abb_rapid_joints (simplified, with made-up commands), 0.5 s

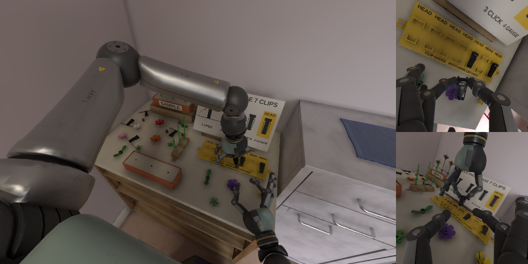R joints 35 43 -111 125 70 -11 83, 436 -21 892, 84 54 3, 46 -75 47, 41, tips 0 -31 145, 23 98 133, 0 28 146, -23 99 132. L joints 105 22 -110 106 -64 -6 -74, 553 45 896, 27 -11 -96, 36 -91 21, 16, tips 0 18 144, 23 -77 145, 0 -15 146, -23 -77 146. Torso joints 686. Base. Head 23 44. Camera 130 31 1416, 66 28 -70, 39 -92 0
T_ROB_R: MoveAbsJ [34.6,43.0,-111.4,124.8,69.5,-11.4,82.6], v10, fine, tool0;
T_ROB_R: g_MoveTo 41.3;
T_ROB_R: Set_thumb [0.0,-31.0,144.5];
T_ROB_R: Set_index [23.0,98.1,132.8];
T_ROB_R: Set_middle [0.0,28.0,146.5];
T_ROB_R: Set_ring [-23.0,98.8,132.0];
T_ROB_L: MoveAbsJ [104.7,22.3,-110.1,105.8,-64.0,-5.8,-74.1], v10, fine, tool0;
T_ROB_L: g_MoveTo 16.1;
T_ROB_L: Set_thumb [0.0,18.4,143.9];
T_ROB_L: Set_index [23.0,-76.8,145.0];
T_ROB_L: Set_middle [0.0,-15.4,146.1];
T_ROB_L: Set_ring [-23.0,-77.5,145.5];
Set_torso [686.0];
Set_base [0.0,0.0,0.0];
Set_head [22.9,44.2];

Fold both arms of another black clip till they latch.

T_ROB_R: MoveAbsJ [34.2,43.9,-111.7,125.8,69.7,-11.0,81.5], v20, fine, tool0;
T_ROB_R: g_MoveTo 44.1;
T_ROB_R: Set_thumb [0.0,-31.6,144.8];
T_ROB_R: Set_index [23.0,102.3,129.7];
T_ROB_R: Set_middle [0.0,30.4,146.5];
T_ROB_R: Set_ring [-23.0,102.3,129.5];
T_ROB_L: MoveAbsJ [104.1,12.8,-120.7,84.3,-62.8,3.7,-104.2], v200, fine, tool0;
T_ROB_L: g_MoveTo 0.3;
T_ROB_L: Set_thumb [0.0,-5.1,132.6];
T_ROB_L: Set_index [23.0,-77.3,145.1];
T_ROB_L: Set_middle [0.0,18.8,127.0];
T_ROB_L: Set_ring [-23.0,-76.9,145.7];
Set_base [0.1,0.0,0.0];
